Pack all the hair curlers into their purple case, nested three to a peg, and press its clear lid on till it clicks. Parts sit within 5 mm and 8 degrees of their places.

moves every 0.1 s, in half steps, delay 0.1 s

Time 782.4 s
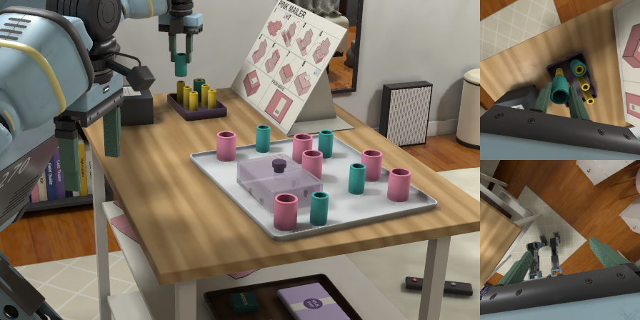C522 R456602490500600500472500404110e420584433 L465641767500600500597500474032e413601712

hold
hold
L499510501
L497522503
L497528503
L500530500
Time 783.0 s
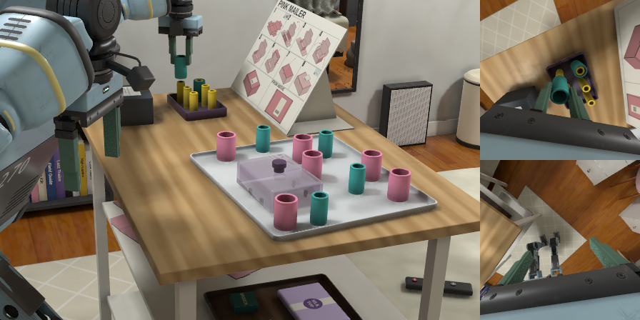C522 R456602490500600500472500404110e420584433 L465644768500600500597500474032e413602712

L500536500
L500546500
L500550500
L500548500
L500538500
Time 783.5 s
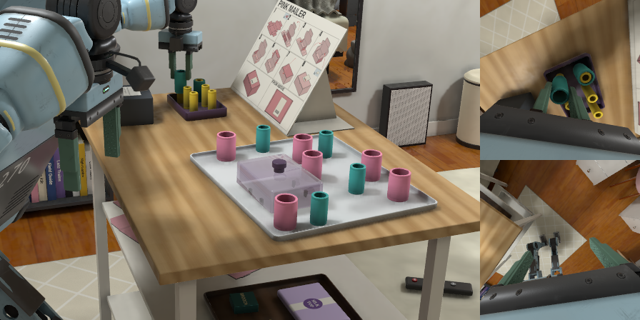C522 R456602491500600500472500404110e420584433 L465655768500600500597500474032e412605712

L500526500
L500514500
hold
hold
L500500500500500500513
